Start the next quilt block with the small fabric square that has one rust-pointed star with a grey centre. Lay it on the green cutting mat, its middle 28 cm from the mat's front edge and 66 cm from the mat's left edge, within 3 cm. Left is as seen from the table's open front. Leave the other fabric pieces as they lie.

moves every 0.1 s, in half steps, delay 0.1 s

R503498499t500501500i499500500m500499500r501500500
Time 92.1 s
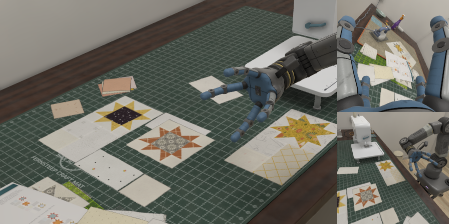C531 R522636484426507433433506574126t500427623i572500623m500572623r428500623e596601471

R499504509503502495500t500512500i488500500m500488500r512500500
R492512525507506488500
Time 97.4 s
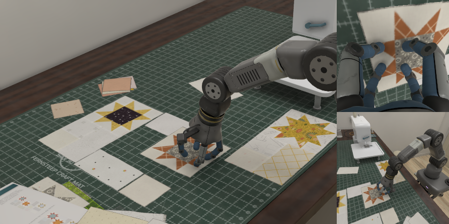C531 R505698533474594521504479598040t500474623i528500623m500528623r475500623e570616484

R504506498498500499500r491500502
hold
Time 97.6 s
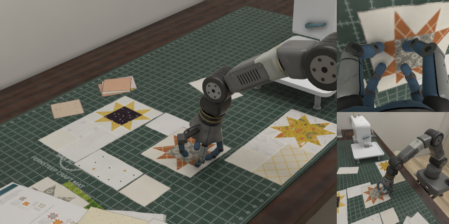C531 R505698533474594521504480598041t500474623i528500623m500528623r475500623e570616484

Rt500494501r490500502
R504500500
R504488500t500494501
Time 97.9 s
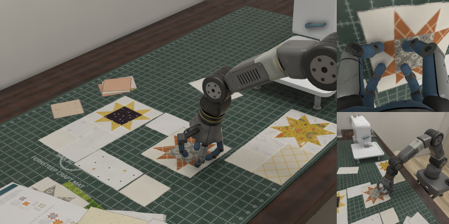C531 R505698533474594520504480598041t500473623i528500623m500528623r474500623e570616484

R503480525
R503476565502498501500t500502500r498500501
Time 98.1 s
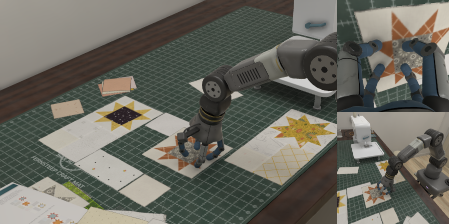C531 R505696533475595520504480598046t500468624i528500623m500528623r467500624e570616485

R505486589503496502500t500504499r504500499
R503500593503496502500r506500499
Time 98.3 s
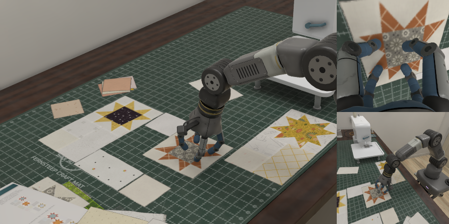C531 R505695539474594520503480598046t500468624i528500623m500528623r466500625e569617487

R503510569
R503516537501498503500t500501500r503500499
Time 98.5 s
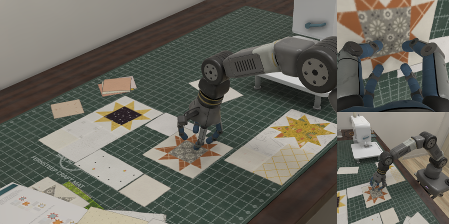C531 R505695552473594521502479598043t500471623i528500623m500528623r470500624e568624495

R503516514
R502514504502500501500
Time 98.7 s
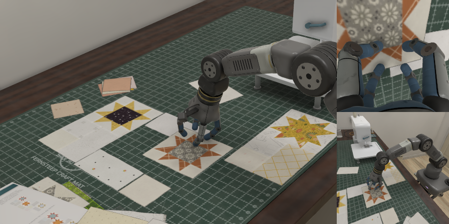C531 R505697554473594521501479598043t500472623i528500623m500528623r471500624e567625496

R503510499
Rr499500501
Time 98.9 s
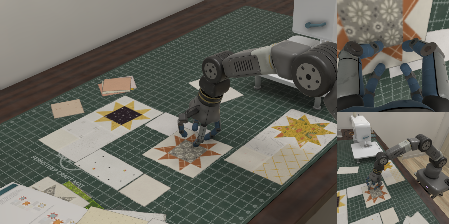C531 R505698555472594521501478598042t500472623i528500623m500528623r473500622e567626496

hold
hold
R503508499t500503501i495500500m500495500r503500501
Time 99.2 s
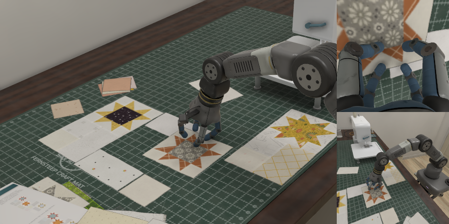C531 R505698555472594521501478598041t500473623i528500623m500528623r474500622e567626496

R505510496
R505510496t500504501i495500500m500495500r503500501
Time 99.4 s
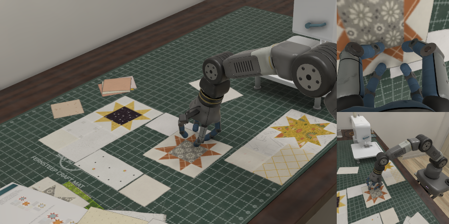C531 R506698555472594521501478598037t500475623i526500623m500526623r476500622e567626496

R505510496t500503501i495500500m500495500r503500501
R507510497t500503501i495500500m500495500r503500501
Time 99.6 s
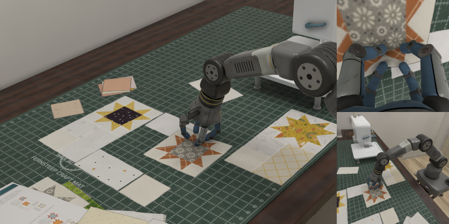C531 R506698554472594521501478598031t500479622i523500623m500523623r479500622e568625496

R507512497t500503501i495500500m500495500r503500501
R505512496t500503501i494500500m500494500r502500501
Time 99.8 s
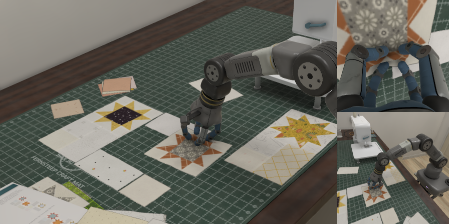C531 R506699554472594521501478598022t500484622i519500623m500519623r484500622e568625496

R505512496t500502501i494500500m500494500r502500501
R507510497t500502502i494500500m500494500r502500502
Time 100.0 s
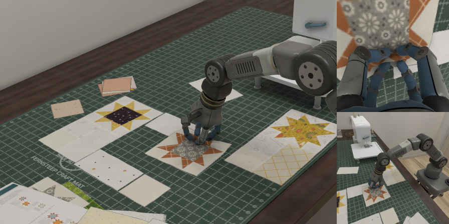C531 R507699553472594521501478598016t500487621i516500624m500516624r486500621e568624495

R507510497t500501502i494500500m500494500r501500502
R505510496t500502502i494500500m500494500r502500502
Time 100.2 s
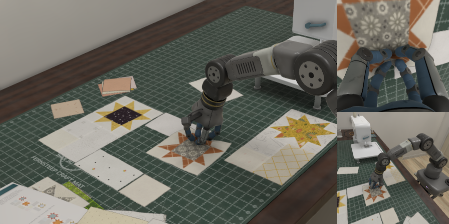C531 R507699553472594521501478598011t500489622i514500624m500514624r489500622e568624495

R505510496t500502501i494500499m500494499r502500501
Rt500502501i494500499m500493499r502500501
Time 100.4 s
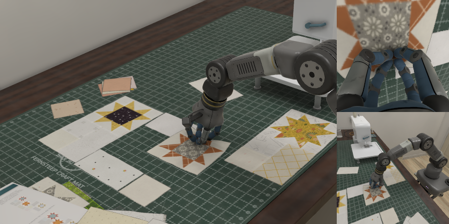C531 R507699553472593522501478597006t500491622i510500624m500511624r490500622e569624495

Rt500498501i494500500m500493499r503500501
Ri494500500m500493499r504500501
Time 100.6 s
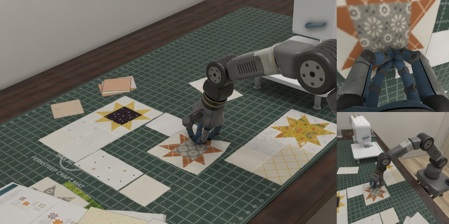C531 R507699553472593522501478597005t500491623i509500624m500510625r491500623e569624495

Ri491500501m500497498r499500500
Ri490500499
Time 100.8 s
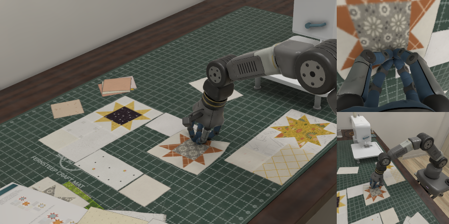C531 R507699553472593522501478597006t500491623i508500627m500510626r492500623e569623495

R503510499t500503499i489500495m500489495r505500498
R505494503t500506497i485500489m500483492r511500495
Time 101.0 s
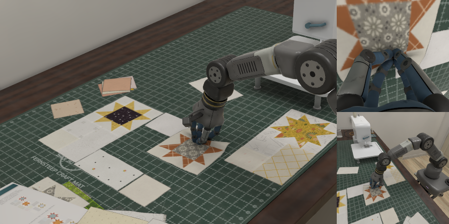C531 R507699553472593522501478597007t500491623i507500628m500511625r491500623e569624495

R509474508t500510494i480500484m500478488r517500491
R513452513i480500485
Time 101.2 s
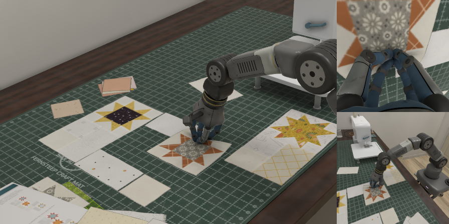C531 R508697554472594521501478598004t500491622i508500626m500509625r492500623e569623495

R518442513502500501500t500506497i484500490m500484492r511500494
R523440516t500504498i488500493m500489494r507500496
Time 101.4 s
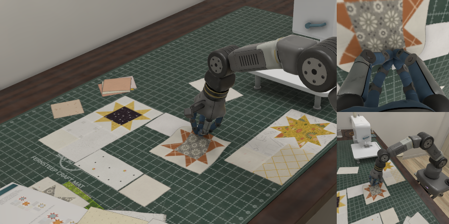C531 R510691555472594522501478597003t500492622i508500626m500508625r492500623e571622495

R524444519
R525452524500502500500t500504498i488500493
